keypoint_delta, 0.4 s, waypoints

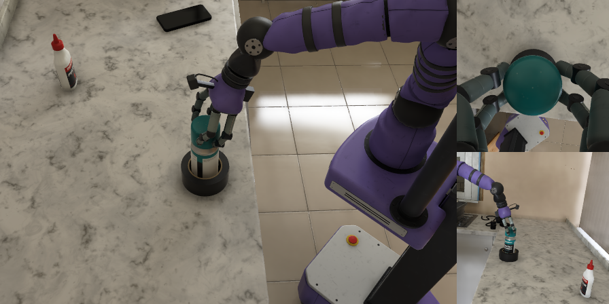R -17 771 665, -37 93 -8, -21 1 98, 48, tips 18 -32 146, 18 32 146, -18 33 146, -18 -33 146. Camera 948, 3 79 62, 100 -4 0

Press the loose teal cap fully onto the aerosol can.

R500521500497499513503499487t500512497i500482496m500481496r500520495
